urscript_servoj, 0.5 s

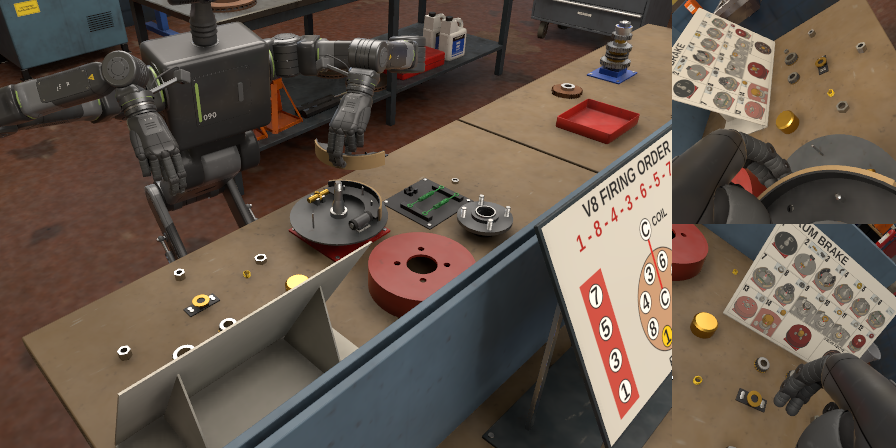R joints 131 69 -95 128 84 -85 60, 422 -262 1041, 0 -1 -100, 100 -2 0, 43, tips 15 17 125, 23 76 125, 7 76 125, -10 41 66, -21 39 60. L joints 101 46 -73 106 96 -71 2, 484 107 1003, 0 0 -100, -52 86 0, 32, tips 15 -23 124, 24 -70 125, 6 -70 125, -10 -43 56, -22 -42 51. Torso joints 211. Base. Camera 1436 -537 1639, -68 44 -58, 56 83 -3
servoj([2.2920, 1.2013, -1.6654, 2.2301, 1.4599, -1.4863, 1.0507]) # right
rq_move(140) # right
set_thumb([0.015, 0.017, 0.125]) # right
set_index([0.023, 0.076, 0.125]) # right
set_middle([0.007, 0.076, 0.125]) # right
set_ring([-0.010, 0.041, 0.066]) # right
set_little([-0.021, 0.039, 0.060]) # right
servoj([1.7552, 0.8080, -1.2803, 1.8473, 1.6813, -1.2350, 0.0397]) # left
rq_move(170) # left
set_thumb([0.015, -0.023, 0.124]) # left
set_index([0.024, -0.070, 0.125]) # left
set_middle([0.006, -0.070, 0.125]) # left
set_ring([-0.010, -0.043, 0.056]) # left
set_little([-0.022, -0.042, 0.051]) # left
set_torso([0.211])
set_base([0.000, 0.000, 0.0000])

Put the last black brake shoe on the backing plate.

servoj([2.2973, 1.2019, -1.6619, 2.2310, 1.4651, -1.4903, 1.0507]) # right
set_ring([-0.010, 0.041, 0.065]) # right
servoj([1.6773, 0.4970, -1.3087, 1.5632, 1.7436, -1.2098, -0.3224]) # left
rq_move(209) # left
set_thumb([0.018, -0.051, 0.115]) # left
set_index([0.022, -0.054, 0.121]) # left
set_middle([0.005, -0.056, 0.120]) # left
set_ring([-0.011, -0.044, 0.055]) # left
set_little([-0.022, -0.042, 0.050]) # left
set_torso([0.209])
set_base([0.000, 0.000, -0.0002])
